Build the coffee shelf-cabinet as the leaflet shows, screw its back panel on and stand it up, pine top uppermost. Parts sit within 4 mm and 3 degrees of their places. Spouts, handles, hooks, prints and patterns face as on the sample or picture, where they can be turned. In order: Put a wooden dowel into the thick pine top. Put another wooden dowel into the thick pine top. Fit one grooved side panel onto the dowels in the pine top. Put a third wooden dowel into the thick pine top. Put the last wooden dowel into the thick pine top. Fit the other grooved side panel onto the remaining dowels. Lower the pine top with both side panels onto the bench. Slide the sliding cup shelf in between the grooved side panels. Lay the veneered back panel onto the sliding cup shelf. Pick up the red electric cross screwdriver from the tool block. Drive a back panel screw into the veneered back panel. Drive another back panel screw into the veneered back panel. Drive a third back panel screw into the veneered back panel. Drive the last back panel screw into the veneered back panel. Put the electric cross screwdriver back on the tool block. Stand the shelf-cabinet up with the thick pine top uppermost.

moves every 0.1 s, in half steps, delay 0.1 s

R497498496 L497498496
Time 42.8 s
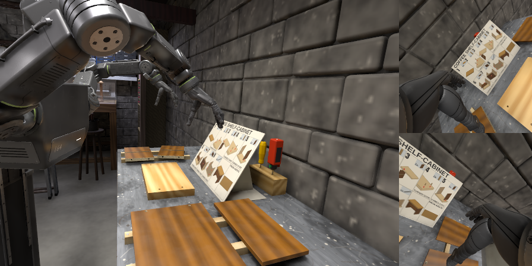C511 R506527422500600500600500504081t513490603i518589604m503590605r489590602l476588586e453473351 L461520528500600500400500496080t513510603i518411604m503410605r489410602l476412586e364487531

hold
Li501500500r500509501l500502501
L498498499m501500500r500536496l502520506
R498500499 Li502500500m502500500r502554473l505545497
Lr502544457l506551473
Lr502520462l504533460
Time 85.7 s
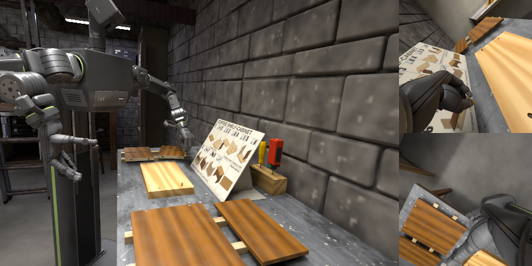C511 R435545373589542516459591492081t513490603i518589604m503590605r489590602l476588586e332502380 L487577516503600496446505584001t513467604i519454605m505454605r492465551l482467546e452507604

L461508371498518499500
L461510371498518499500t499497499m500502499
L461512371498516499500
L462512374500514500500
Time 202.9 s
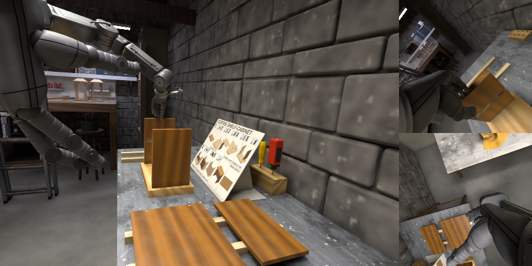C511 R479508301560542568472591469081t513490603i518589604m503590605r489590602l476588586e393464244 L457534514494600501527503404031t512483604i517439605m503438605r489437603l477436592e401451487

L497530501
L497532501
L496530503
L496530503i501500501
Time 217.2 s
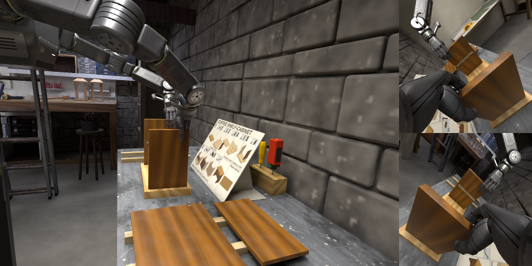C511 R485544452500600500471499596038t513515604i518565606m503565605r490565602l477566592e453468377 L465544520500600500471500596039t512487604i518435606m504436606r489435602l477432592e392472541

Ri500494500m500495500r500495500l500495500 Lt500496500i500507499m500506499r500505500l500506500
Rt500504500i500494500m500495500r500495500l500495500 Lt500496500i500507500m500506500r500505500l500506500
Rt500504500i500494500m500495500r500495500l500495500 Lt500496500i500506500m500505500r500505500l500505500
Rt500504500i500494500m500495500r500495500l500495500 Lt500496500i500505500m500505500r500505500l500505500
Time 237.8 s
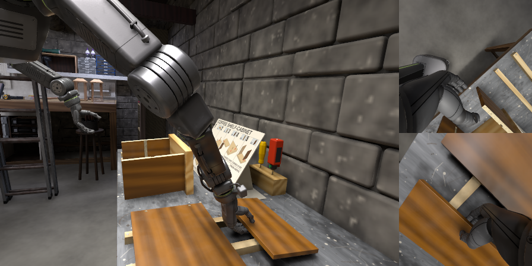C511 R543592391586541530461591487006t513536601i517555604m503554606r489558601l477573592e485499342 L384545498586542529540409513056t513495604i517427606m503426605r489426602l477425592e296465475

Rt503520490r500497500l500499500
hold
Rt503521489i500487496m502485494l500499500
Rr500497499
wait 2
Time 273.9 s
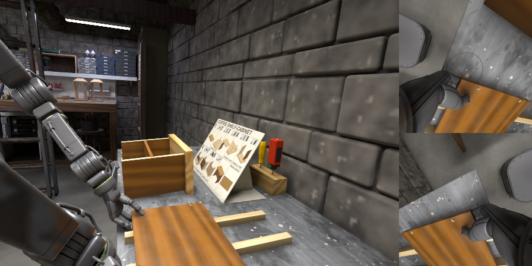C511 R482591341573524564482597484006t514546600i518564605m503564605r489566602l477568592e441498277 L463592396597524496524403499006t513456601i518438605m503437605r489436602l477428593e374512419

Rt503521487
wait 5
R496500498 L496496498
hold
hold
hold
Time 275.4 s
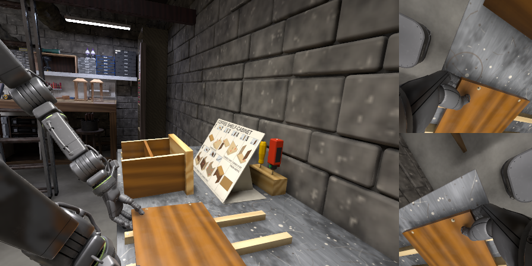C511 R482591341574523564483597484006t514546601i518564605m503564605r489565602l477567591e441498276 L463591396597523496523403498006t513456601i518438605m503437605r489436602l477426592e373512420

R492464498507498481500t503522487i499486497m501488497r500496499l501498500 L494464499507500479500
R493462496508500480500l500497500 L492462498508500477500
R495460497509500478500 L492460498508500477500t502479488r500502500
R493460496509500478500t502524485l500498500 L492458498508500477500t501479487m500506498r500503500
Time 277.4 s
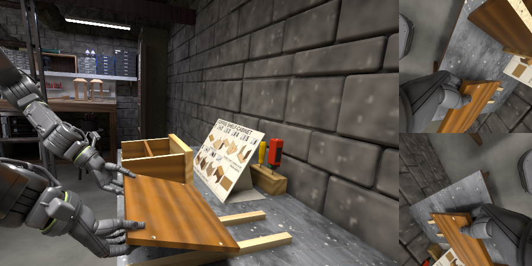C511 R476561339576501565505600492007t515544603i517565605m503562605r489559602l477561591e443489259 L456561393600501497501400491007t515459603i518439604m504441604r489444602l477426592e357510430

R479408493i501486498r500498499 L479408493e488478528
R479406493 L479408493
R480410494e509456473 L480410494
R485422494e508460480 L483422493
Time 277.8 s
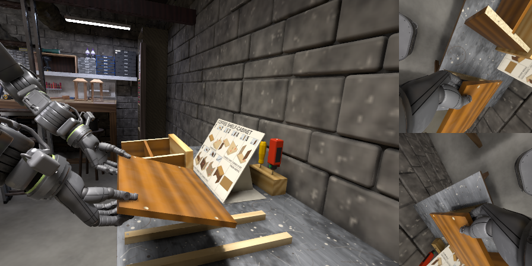C511 R472546338576502565505600492007t515544603i517565605m503562605r490559602l477561591e445482253 L453546392600501497501400491007t514459603i518439604m504440604r489443602l477426592e355506435

R488440496 L487438495
R492462498 L491462495
Rt498528481r500497499
hold
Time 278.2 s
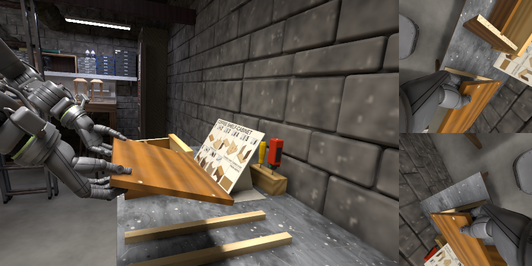C511 R470535337576501565505600492007t515545603i517565605m503563605r489559602l477561591e446476249 L451535391600501497501400491007t514459603i518439604m504440604r489443602l477426592e355503438

Lt498474483m500502500r501503499
hold
hold
B500504500
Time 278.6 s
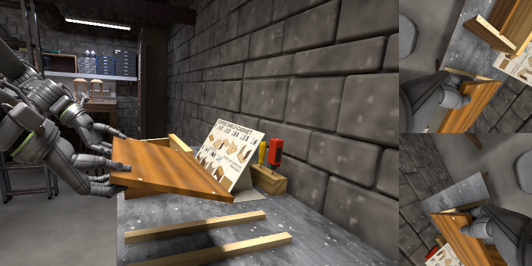C511 R470535337576501565505600492007t515545603i517565605m503563605r489559601l477561591e446476249 L451535391600501497501400491007t514459603i518439604m503440604r490443602l477426592e355503438

B500511500
L496498503 B499521500
B499529500
B499537500
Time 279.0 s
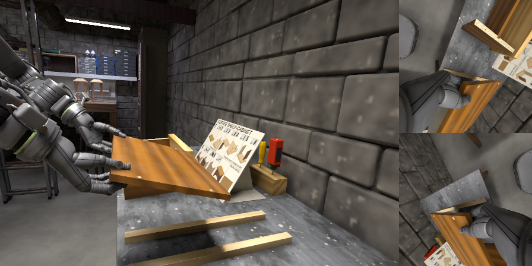C511 R469535341576501565505600492007t515545603i517565605m503563605r489559601l477561591e445476253 L449534396600501497501400490007t514459603i518439604m503440604r490443602l477426592e353503442

Rt497528481m501491499 B499544500
B498550499
B498555499
B498560500
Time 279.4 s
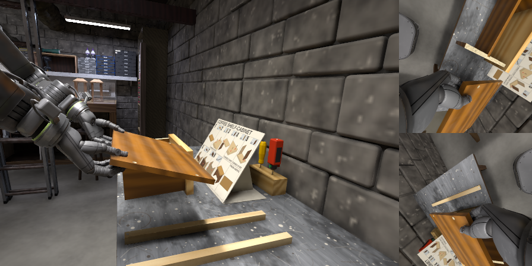C511 R461535360576501565505600492007t515545603i517565605m503563605r489559601l477561591e438476270 L442535414600501497501400491007t514459603i518439604m503440604r490443602l477426592e347503459

B498564500
R496496503 Lt497474482r500504499 B498566500
B498568500
Rt496528480 B498568500
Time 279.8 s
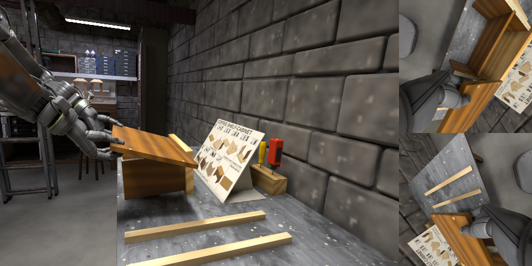C511 R452535385576501565505600492007t515545603i517565605m503563605r489560601l477561591e429476294 L432535439600501497501400491007t514459603i517439604m503440604r490443602l477426592e338503483

B498568499
B498566499
B498563500
B498559500
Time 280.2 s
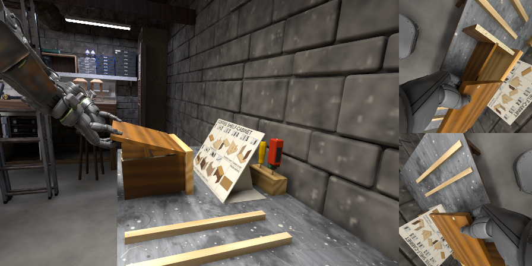C511 R442534411576501565505600492007t514545603i517565605m503563605r489560601l477561591e419475320 L423535466600501496501400491007t514459603i517439604m503440604r490443602l477426592e328503510

B498554500
B498548499
B499542500
B499535500
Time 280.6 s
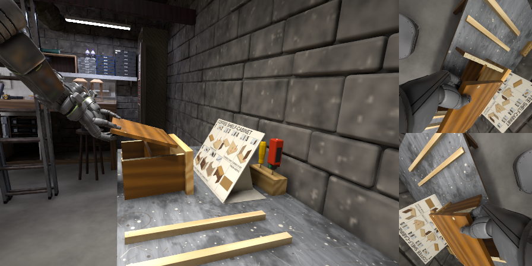C511 R434534432576501565506600492007t514545603i517565605m503563605r489560601l477561591e410475342 L415535487600501496501400491007t514459603i517439604m503440604r490443602l477426592e319503532

B499527500
B499518500
B500510500
hold
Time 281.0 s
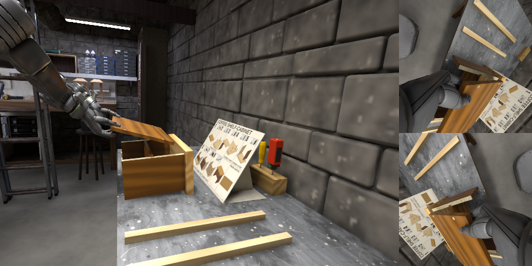C511 R430534442576501565506600492007t514545603i517565605m503563605r489560601l477561591e406475353 L411535497600501496501400491007t514459603i517439604m503440604r490443602l477426592e315503543

hold
Rt497529479r501497500 Lt497473482i500515497m501502501
hold
hold
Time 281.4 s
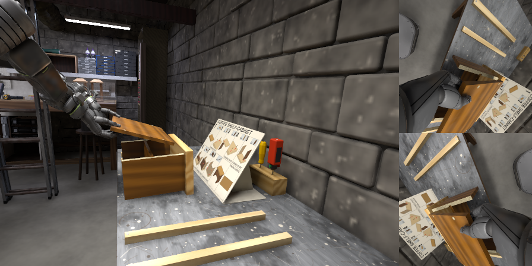C511 R430535441576501565505600492007t514545603i517565605m503563605r490560602l477561591e406475354 L411535496600501496501400491007t513459603i517439605m504440605r490443602l477426592e315503544

hold
hold
R498498499
hold
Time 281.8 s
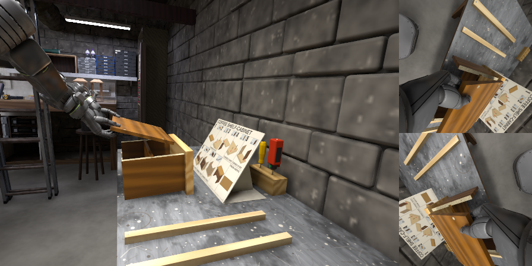C511 R430534442576501565505600492007t514545603i517565605m503563605r490560602l477561591e406475354 L411535496600501496501400491007t513459603i517438605m504439605r490443602l477426592e315503544

hold
hold
hold
R489512494498500499500 L491512495500500500500
R483526489 L485528490498500499500
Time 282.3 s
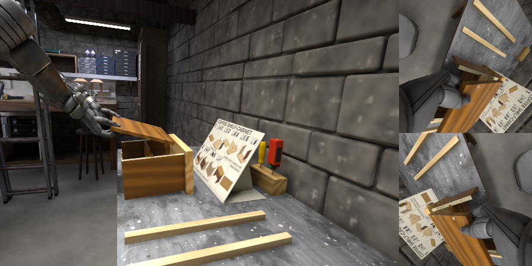C511 R430535442576501565505600492007t514545603i517565605m503563605r490560602l477561591e406475354 L411535496600501496501400491007t513459603i517438605m504439605r490443602l477426592e315503544

R481538485 L482542486
R484540487499502497500 L482544486
R489538492 L487542491499502497500
R493536496r500495499 L492538494
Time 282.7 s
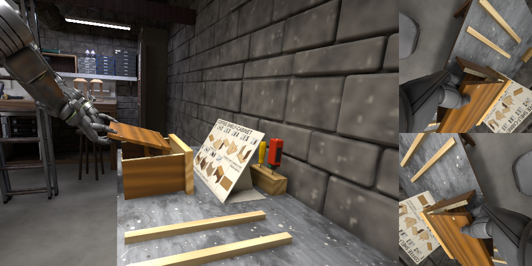C511 R428541439576502564506599491007t514545603i517566605m503563605r490560602l477561591e404479354 L409542494600501496501400492007t513459603i517438605m504439606r490443602l477426592e313505542

R496532498 L498534499
R498530499 L500532500
R498528499 L500530500
R498528499 L498528499
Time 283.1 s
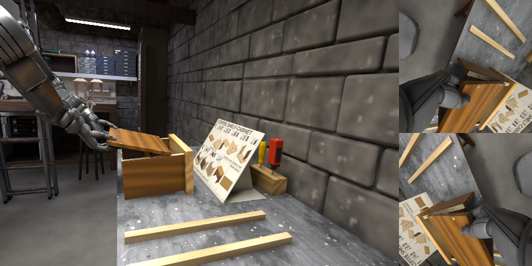C511 R428547439577502564506599491007t514545603i517565605m503563605r489560602l477561591e404482355 L409548494600501496500400492007t513459602i517438605m504439606r490442602l477426592e312507540

R498528499 L498528499
R500528500 L500528500m500504499r500506498
R499528502 L500528500
R499528502 L500528500
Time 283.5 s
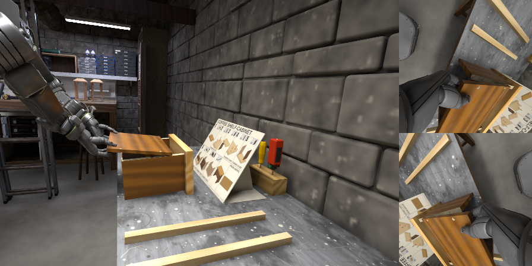C511 R428552439577501564506599491006t513546602i517565605m503564606r489561602l477561591e403485357 L409553494600500496500400492007t512458602i517438605m504439606r489441602l477426592e312508538

R500528500 L500528500
R500528500 L500530500
R500528500 L500530500
R500526500 L500526500
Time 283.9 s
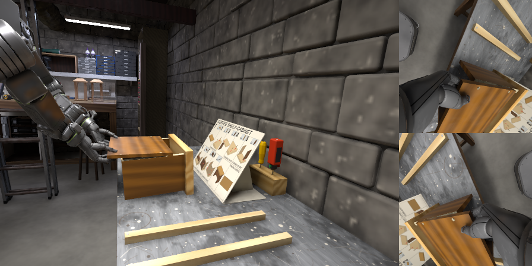C511 R428558439577501564506599491006t513546602i517565605m504564606r489563603l477562592e402488359 L409559494600500496500400492006t512457602i517438605m504438606r489440602l477426592e312510536

R498518499i501486498m501489497r501492498l500497500 L498518499
R497508501 L498508499t500476483m500506498r501508497
hold
hold
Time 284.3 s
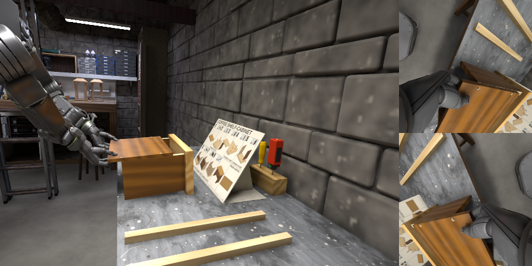C511 R428560439577501564507599491006t513546602i518565606m504564606r490563602l477562592e401490360 L409561494600500496500400492006t511458602i517439605m504439606r489440602l477426592e312511535

hold
Rt498515491i500494499m500495499r500496499l500499500 Lt500487493i500507499m500502500r501504499
R497498501t500501500i500501500m500500501r500501500l500501500 L497498501t500499500i500499500m500500501r500500501
Rt500499500m500501500 Lt500501500m500499500r500499500l500499500
Rt499499500i500502500m500502500r500502500l500502500 Lt499501500i500498500m500498500r500498500l500498499
R498498499t499499499i500502500m500502499r500502500l500502500 Lt499501499i500498500m500498499r500498499l500497499
Rt499498500i500503500m500503500r500503500l500503500 Lt499502500i500497500m500497500r500497500l500497499
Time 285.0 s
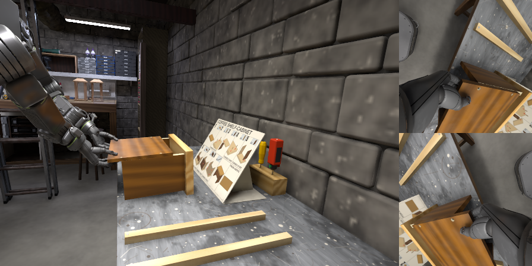C511 R428561439577501564506599491010t513543603i518566606m504565606r490564602l477563592e401490360 L409561494600500496500400492010t512460602i517437605m504437606r489438602l477426592e312511535

R498504499t499485501i500506500m500505500r500505500l500506500 L498504499t500514501i500495500m500495500r500495500l500495498
R498510499t500478502i500503500m500503500r500503500l500503500 L496508498t501519502i500497500m500498500r500497500l500497499
R498512499t500480501i499500500m500500499r500500499l500499500 L491510495t501517502i500499500m500501500r501500500l500499500
R496510498t500487501i499497500m500497500r500497500l500496500 L483506493t501510501i500502500m500503499r500503500l500501500
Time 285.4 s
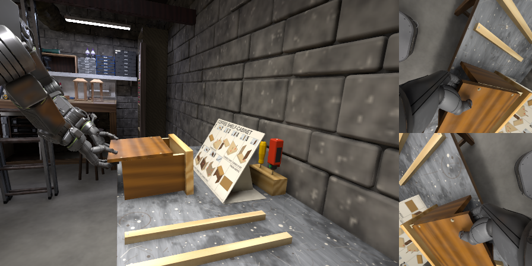C511 R428561439577501564506599491026t512532604i518571606m504570606r489569602l477569592e401490360 L409562494600500496500400492025t512471603i517433605m504433606r489434602l477422591e312512534

R485506494t500494500i500496500m499496500r500496500l500496500 L472504490i500504500m500504499r500504500l500502501
R473504491t500497500i500495500m499495500r500496500l500497500e498502499 L463502489t500502500i500505500m500504500r500504500l500503501
R460504486i500495500m500495500r500496500l500498500 L457500487t500502500i500505500l500503501
R454502485i500495500m500495500r500497500 L457498487l500504501
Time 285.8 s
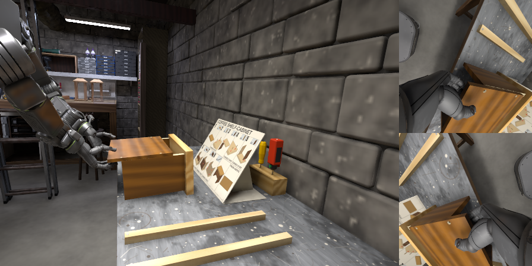C511 R426563439577501564506599491035t512519605i518567606m503566606r490565602l477564592e400491360 L406563493600500496500400492031t512481604i517436605m504437605r489438602l477423591e309512534

R454498485i500496500r500498500 L466492487l500504500
R460492486i500496500 L475488491l500502500
R475484491i500498500 L490482497l500503500
R493478496 L504482502l500503500
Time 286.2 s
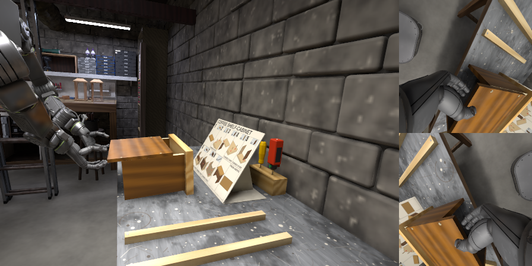C511 R419563436577501564506599491030t512518604i518562606m503561606r490562602l477563592e399492358 L399562491600500496500400492030t512482604i517439605m504439605r490439602l477428592e305512534

R513480505 L518484505l500504500
R526486511 L525490509l500504500
R532492512 L530494511l500505500
R534494513 L532496512l500505500
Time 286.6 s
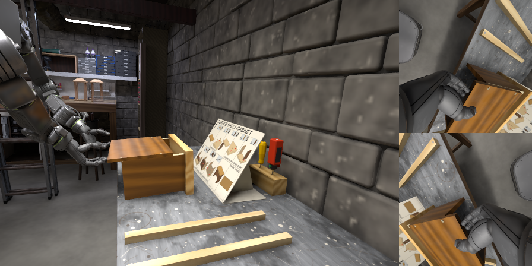C511 R420560436577501564506599491030t512518604i518561606m503561606r490562602l477563592e399491357 L401560492600500496500400492030t512482604i517439605m504439605r490439602l477433592e307511535

R534496513 L532496512
R532498512 L528496510
R523498508 L519498507
L510498503
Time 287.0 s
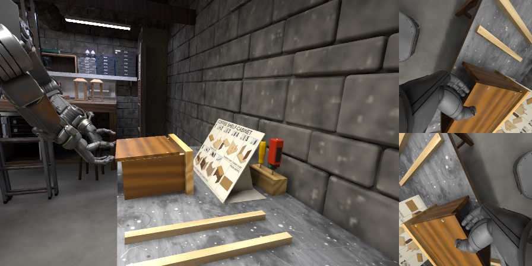C511 R426559439577501564506599491030t512518604i518561606m503561606r490562602l477563592e401490359 L407559494600500496500400492030t512482604i517440605m504439605r490439602l477437592e310511536

Ri500500499
R498498499
Li501500500
hold
R502498501i500500501 L502498501
R506498501 L506498501
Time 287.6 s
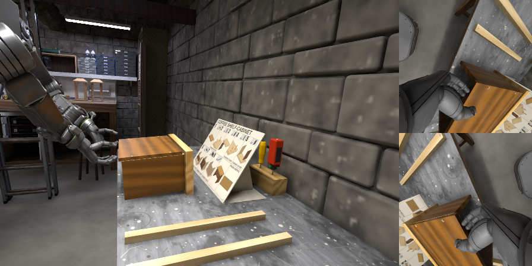C511 R427559439577501564506599491030t512518604i518561605m503561606r490562602l477563592e401489359 L408559494600500496500400492030t512482604i518440605m504439605r490439602l477437592e311511536

R510498503 L510498503i499500500
R512498504 L512498504
R512500504 L512498504
R509498505 L508498502
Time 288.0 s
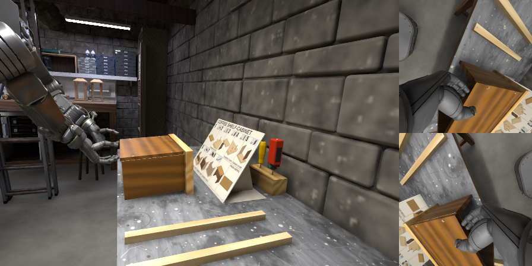C511 R429559440577501564506599491030t512518604i518560606m503561606r490562602l477563592e402489360 L410559495600500496500400492030t512482604i517440605m504439605r490439602l477437592e313510536

L504498500
R502498501
hold
L502500501
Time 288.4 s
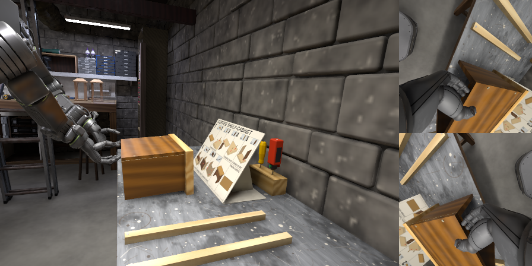C511 R430559440577501564506599491030t512518604i517561606m503561606r490562602l477563592e402489360 L411559495600500496500400492030t512482604i517439605m504439605r490439602l477437592e313510536

hold
R498498499 L498500499t500503500i501496500m500497500r500496500l500497500
R482500495 L481500493t500509500i501489500m500492500r500491500l500492500
R464500488502500501500i501501499 L463500489t500514500i501481500m500486500r500487500l500486499
R449500480506502505500e487506482 L450496487507504499500t500517500i500481500m500483500r500485500l500485497
R445494476513506509500i500501500e485504476 L451486495516508495500t500513500i500489500r500488500l500489497
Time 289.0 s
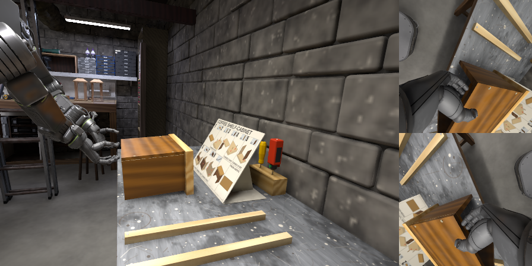C511 R428559439577501564506599491030t512518604i518561605m503561606r490562602l477563592e401489359 L409559494600500496500400492047t512490604i518429605m504431606r490431602l476429592e312511536

R456488477528514519500i499500501 L465472511534516491500r500492500
R469484477541522530500 L483456527549524485500
R481478476548528538500i500499500 L498444542560530484500
R483474476550530542500 L506436548564532481500
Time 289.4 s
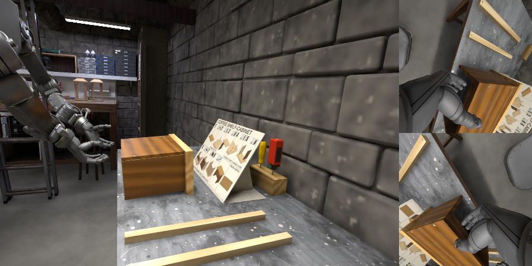C511 R420558435581501559495600505030t512518604i517561606m503561606r490562602l477563592e398490353 L402555495599498487494403476071t512503604i518418605m504419606r490419602l476418589e307508539

R482472475551530545500 L508432549564532481500m500499500
R482472475551528545500 L509428552564532481500
R483472473550528547500 L510426555566532482500
R483472473549528548500 L511424556566532482500
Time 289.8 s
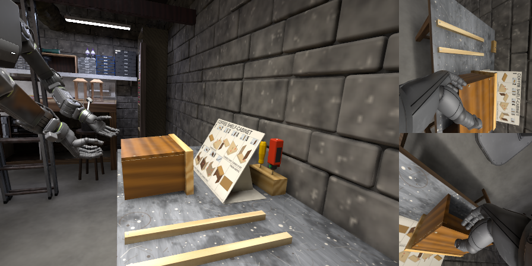C511 R418554430589508544473589537030t512518604i518561605m503561606r490562602l477563592e393487344 L404544503594496467477420444072t512503604i518418605m504418606r490418602l476418589e307499548

R484472474547528549500 L513424557566532482500
R484470474546528551500 L513424557564534481500
R485470472545528553500 L513426557564534481500
R485470472544526554500 L511428556564532481500
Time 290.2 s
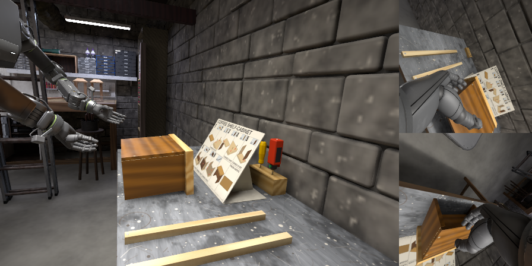C511 R415549426591525533459564565030t512518604i518561605m503561606r490562602l477563592e387482335 L406531512586504449457450425072t512503604i518418605m504418606r490418602l476418589e305487555

R485470472541526555500 L509432552562530481500
R485470472540526557500 L507438547558528483500
R488470471537526558500 L506452537548524487500
R488470471537524558500 L505464525534518491500
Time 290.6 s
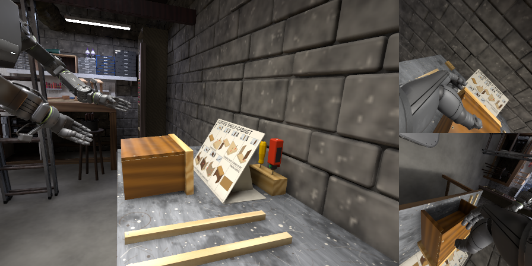C511 R412545421584547528455530584030t512518604i518561605m503561606r490562602l477563592e382476327 L408520521576517437439485422072t512503604i518418605m504418606r490418602l476418589e302477560

R488472471535524559500 L502478514519510494500
R488474471534524561500
R491476475528520555500 L497496501503502499500
R493478478523516546500
